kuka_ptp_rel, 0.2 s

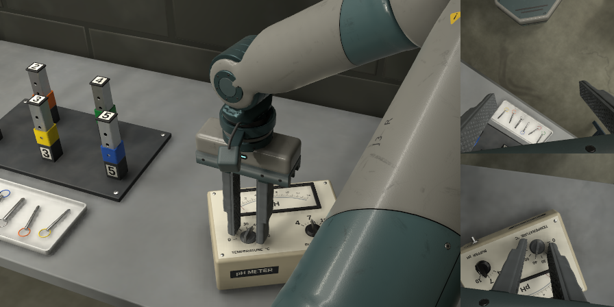R joints -35 129 12 112 114 -53 77, 511 -449 90, -1 1 -100, 73 69 0, 32. L joints 109 12 -69 90 -69 113 -94, 522 -9 368, 0 0 -100, 0 100 0, 128. Torso joints 639. Camera -50 -209 726, 72 -28 -63, -38 -92 -3

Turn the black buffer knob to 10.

R: PTP_REL {A1 1.47, A2 -0.25, A3 -0.29, A4 0.34, A5 0.00, A6 -0.80, A7 -0.52}
